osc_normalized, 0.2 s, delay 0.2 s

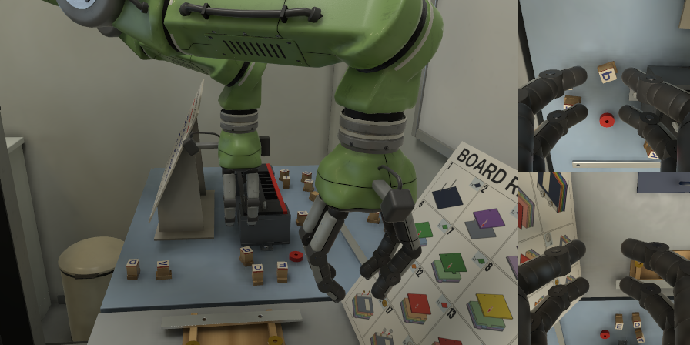R 553 -504 167, 0 1 -100, -100 0 0, 28, tips 18 -22 146, 18 22 146, -18 22 146, -18 -22 146. L 452 -212 104, 1 0 -100, 1 100 0, 27, tips 18 22 147, 18 -22 146, -18 -22 147, -18 22 147. Base. Camera 405 -883 434, 11 93 -36, 99 -11 2

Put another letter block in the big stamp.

[0.003, 0.002, -0.001, 0.000, 0.000, 0.000, 0.56, 0.000, 0.000, 0.000, 0.000, 0.000, 0.000, 0.000, 0.000, 0.000, 0.000, 0.000, 0.000, -0.241, -0.102, -0.057, 0.000, 0.000, 0.000, 0.57, 0.000, 0.000, 0.000, 0.000, 0.000, 0.000, 0.000, 0.000, 0.000, 0.000, 0.000, 0.000, 0.000, 0.000, 0.000]
